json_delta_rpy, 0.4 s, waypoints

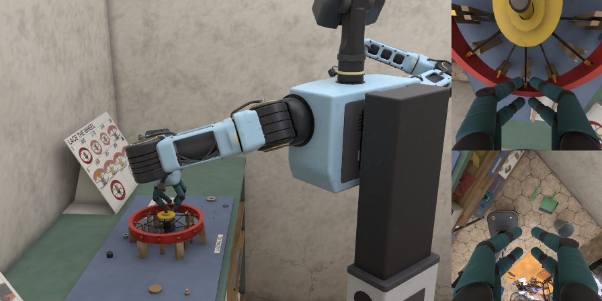R 332 -340 333, 0 0 -100, 1 -100 0, 13, tips 19 -14 131, 19 15 131, -19 15 131, -19 -14 131. L 511 248 93, 11 -20 -97, 63 77 -8, 8, tips 19 12 130, 19 -12 130, -19 -10 129, -19 10 129. Base. Camera -688 904 683, 77 -56 -30, -59 -81 -2

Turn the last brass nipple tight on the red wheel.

{"right": {"position": {"x": 0.2, "y": -0.7, "z": -0.2}, "rotation": {"roll": 0.0, "pitch": -0.1, "yaw": 0.0}, "thumb": {"thumb_x": 0.1, "thumb_y": 0.7, "thumb_z": 0.0}, "index": {"index_x": 0.0, "index_y": -0.4, "index_z": 0.0}, "middle": {"middle_x": 0.0, "middle_y": -0.8, "middle_z": -0.1}}, "left": {"position": {"x": -6.4, "y": -11.6, "z": -5.3}, "rotation": {"roll": 37.4, "pitch": -21.2, "yaw": -22.1}, "grip": 0.08, "thumb": {"thumb_x": 0.0, "thumb_y": 0.6, "thumb_z": 1.0}, "index": {"index_x": 0.0, "index_y": 0.0, "index_z": 1.0}, "middle": {"middle_x": 0.0, "middle_y": -2.0, "middle_z": 1.6}, "ring": {"ring_x": 0.0, "ring_y": 2.3, "ring_z": 2.1}}}
